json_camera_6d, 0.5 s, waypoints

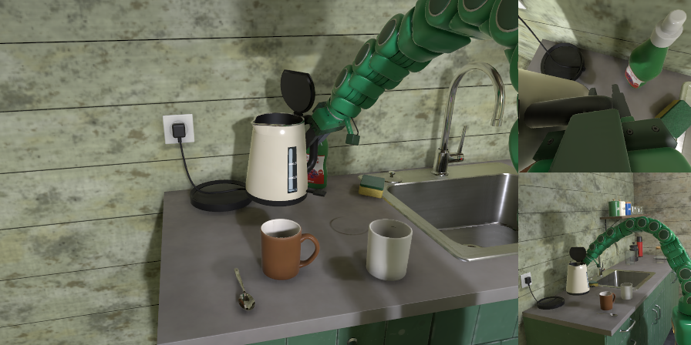R 134 -78 1047, -42 54 73, 77 -22 60, 28. Camera 466, -2 -94 -35
{"arm": {"position": [0.134, -0.078, 1.047], "rotation": [-0.484, -0.813, 0.322, 0.770, -0.221, 0.599], "gripper": 0.028}}

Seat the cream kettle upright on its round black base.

{"arm": {"position": [0.075, -0.070, 1.023], "rotation": [-0.203, -0.839, 0.505, 0.959, -0.067, 0.275], "gripper": 0.000}}
